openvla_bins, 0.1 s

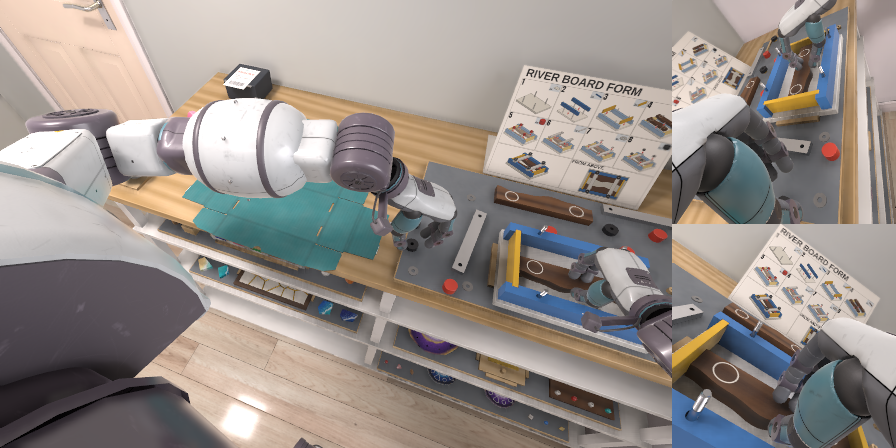R 490 119 660, 10 34 94, 32 -90 29, 16, tips 21 40 154, 30 76 155, 6 76 155. L 154 31 632, 0 58 81, -98 17 -13, 33, tips 21 -32 153, 30 -85 155, 6 -85 154. Base. Camera 676, 0 -59 -81

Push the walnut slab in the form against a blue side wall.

130 125 131 128 128 128 33 128 128 128 128 128 128 128 128 128 128 128 128 128 128 128 70 128 128 128 128 128 128 128 128 128 128 128 128
